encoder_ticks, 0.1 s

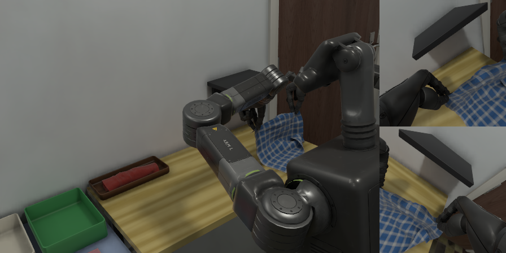R joints 109 74 -81 106 82 -74 34, 520 -364 135, 0 9 -100, 100 0 0, 0, tips 14 38 125, 24 46 124, 6 51 125, -10 43 56, -22 42 51. L joints 113 -7 -86 78 66 -87 86, 521 -170 134, 0 -10 -100, -100 0 0, 0, tips 16 -39 125, 24 -49 125, 6 -49 125, -10 -42 56, -22 -42 51. Torso joints 184. Base. Camera -318 650 672, 76 -50 -41, -58 -81 -8
3288,2894,1131,3252,2977,1212,2440,0,14,38,125,24,46,124,6,51,125,-10,43,56,-22,42,51,3336,1973,1071,2930,2802,1061,3032,0,16,-39,125,24,-49,125,6,-49,125,-10,-42,56,-22,-42,51,184,0,0,2048

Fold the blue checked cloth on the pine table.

3327,2863,1185,3213,3015,1127,2423,0,16,55,119,21,40,122,6,45,122,-10,43,56,-22,42,51,3415,1969,1074,2892,2885,1058,3002,0,16,-55,119,22,-41,122,5,-43,121,-11,-43,55,-21,-41,52,185,0,0,2048
